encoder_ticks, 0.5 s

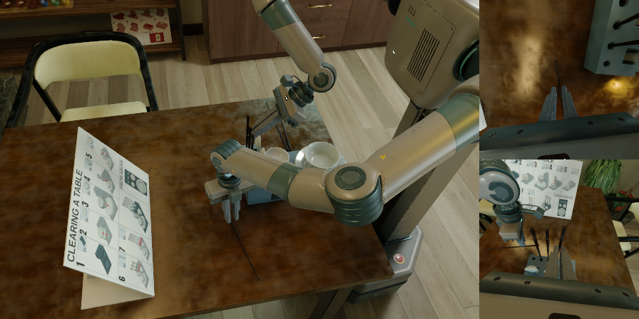R joints 103 5 -127 129 -137 86 140, 557 -25 219, 70 -5 -71, -7 -100 0, 5. L joints 76 21 -102 77 79 -75 -22, 663 138 49, -1 9 -100, -99 -16 0, 14. Torso joints 796. Base. Camera 809 712 1039, -18 -61 -77, -97 26 2
3221,2107,598,3516,485,3029,3646,5,2917,2291,882,2920,2944,1197,1798,14,796,0,0,2048

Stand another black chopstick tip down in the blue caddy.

3188,2114,603,3506,461,3048,3634,17,2918,2292,883,2921,2945,1196,1799,14,795,0,0,2048
